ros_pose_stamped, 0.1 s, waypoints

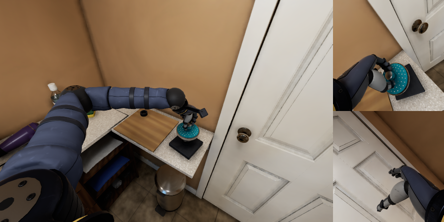R 518 -396 474, 98 22 2, 21 -96 18, 96, tips 15 -12 123, 21 106 124, 4 106 125, -13 107 122, -28 104 102. L 573 218 149, 0 0 -100, -100 8 0, 32, tips 15 -23 124, 24 -70 125, 7 -70 125, -10 -40 64, -22 -39 59. Base. Head 33 38. Camera 122 48 597, 66 43 -61, 55 -84 0
right_pose: {position: {x: 0.5183, y: -0.3964, z: 0.4737}, orientation: {x: -0.687, y: -0.139, z: -0.713, w: 0.016}}
right_gripper: {position: 0.0960}
right_thumb: {thumb_x: 0.0149, thumb_y: -0.0120, thumb_z: 0.1231}
right_index: {index_x: 0.0211, index_y: 0.1057, index_z: 0.1242}
right_middle: {middle_x: 0.0039, middle_y: 0.1063, middle_z: 0.1253}
right_ring: {ring_x: -0.0125, ring_y: 0.1067, ring_z: 0.1216}
right_little: {little_x: -0.0281, little_y: 0.1044, little_z: 0.1022}
left_pose: {position: {x: 0.5727, y: 0.2181, z: 0.1489}, orientation: {x: -0.679, y: 0.734, z: 0.000, w: 0.001}}
left_gripper: {position: 0.0320}
left_thumb: {thumb_x: 0.0148, thumb_y: -0.0234, thumb_z: 0.1244}
left_index: {index_x: 0.0240, index_y: -0.0704, index_z: 0.1252}
left_middle: {middle_x: 0.0066, middle_y: -0.0704, middle_z: 0.1251}
left_ring: {ring_x: -0.0102, ring_y: -0.0400, ring_z: 0.0644}
left_little: {little_x: -0.0215, little_y: -0.0385, little_z: 0.0587}
base: {forward: 0.0000, left: 0.0000, turn_left: 0.000}
head: {pan: 0.578, tilt: 0.659}

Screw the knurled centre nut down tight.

right_pose: {position: {x: 0.5186, y: -0.3968, z: 0.4737}, orientation: {x: -0.687, y: -0.139, z: -0.713, w: 0.016}}
left_pose: {position: {x: 0.5734, y: 0.2180, z: 0.1489}, orientation: {x: -0.830, y: 0.558, z: 0.000, w: 0.001}}
left_gripper: {position: 0.0318}
left_thumb: {thumb_x: 0.0152, thumb_y: -0.0235, thumb_z: 0.1244}
left_index: {index_x: 0.0240, index_y: -0.0705, index_z: 0.1251}
left_middle: {middle_x: 0.0061, middle_y: -0.0702, middle_z: 0.1251}
left_ring: {ring_x: -0.0103, ring_y: -0.0401, ring_z: 0.0657}
left_little: {little_x: -0.0213, little_y: -0.0384, little_z: 0.0593}
base: {forward: -0.0001, left: 0.0000, turn_left: 0.000}
head: {pan: 0.569, tilt: 0.658}
